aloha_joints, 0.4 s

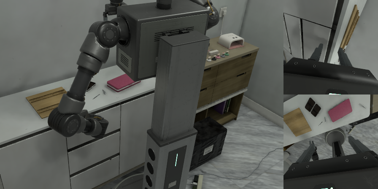R joints 140 -10 -132 102 -31 39 -156, 456 15 1215, 0 0 -100, 0 -100 0, 110. L joints -19 39 -61 103 61 -19 -60, 299 315 780, 85 9 -53, 52 6 85, 50. Torso joints 866. Base. Camera -997 747 1828, 71 -45 -54, -51 -86 6
[-0.339, 0.674, -1.073, 1.792, 1.061, -0.338, -1.039, 0.46, 2.438, -0.167, -2.296, 1.784, -0.538, 0.674, -2.722, 1.00, 0.866, 0.000, 0.000, 0.000]

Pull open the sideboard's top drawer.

[-0.287, 0.614, -1.061, 1.604, 0.985, -0.295, -0.932, 0.46, 2.438, -0.167, -2.295, 1.785, -0.538, 0.674, -2.722, 1.00, 0.867, 0.000, 0.000, 0.000]
